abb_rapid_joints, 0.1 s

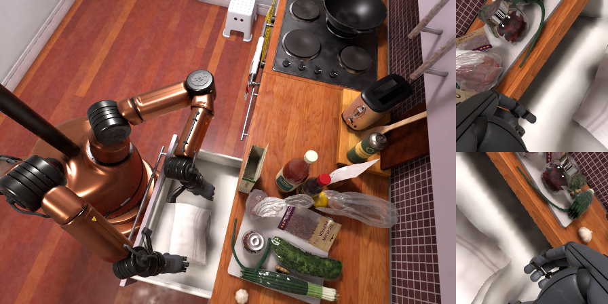R joints -54 63 -39 89 -120 -30 113, 498 141 902, -9 -10 -99, 63 77 -13, 36, tips 13 15 104, 18 64 105, 4 64 105, -11 64 103. L joints 88 66 96 136 -107 90 88, 359 324 918, -16 -15 -98, -75 -62 22, 50, tips 8 11 102, 12 -67 105, 5 -37 62, -8 -34 56. Torso joints 94. Camera 549 261 1833, -29 24 -93, 52 85 6
T_ROB_R: MoveAbsJ [-54.2,63.0,-39.0,88.8,-119.5,-29.9,112.7], vmax, fine, tool0;
T_ROB_R: g_MoveTo 35.9;
T_ROB_R: Set_thumb [12.8,15.3,104.4];
T_ROB_R: Set_index [18.1,63.9,105.2];
T_ROB_R: Set_middle [3.6,63.8,105.1];
T_ROB_R: Set_ring [-10.6,63.7,102.5];
T_ROB_L: MoveAbsJ [87.5,65.6,95.8,135.6,-106.5,90.2,87.9], vmax, fine, tool0;
T_ROB_L: g_MoveTo 50.4;
T_ROB_L: Set_thumb [8.5,11.4,102.5];
T_ROB_L: Set_index [12.2,-66.8,104.9];
T_ROB_L: Set_middle [5.1,-36.6,62.1];
T_ROB_L: Set_ring [-8.4,-33.7,55.7];
Set_torso [94.4];

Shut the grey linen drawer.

T_ROB_R: MoveAbsJ [-54.2,63.0,-39.1,88.8,-119.6,-29.9,112.8], vmax, fine, tool0;
T_ROB_R: g_MoveTo 36.0;
T_ROB_R: Set_thumb [12.4,15.1,104.5];
T_ROB_R: Set_index [17.9,64.1,105.1];
T_ROB_R: Set_middle [3.6,64.0,105.1];
T_ROB_R: Set_ring [-10.6,63.1,102.5];
T_ROB_L: MoveAbsJ [87.0,64.5,97.3,134.6,-104.5,91.0,86.3], vmax, fine, tool0;
T_ROB_L: g_MoveTo 50.3;
T_ROB_L: Set_thumb [8.4,11.5,103.0];
T_ROB_L: Set_index [12.2,-66.9,104.9];
T_ROB_L: Set_middle [5.5,-36.6,62.8];
T_ROB_L: Set_ring [-8.4,-33.7,55.9];
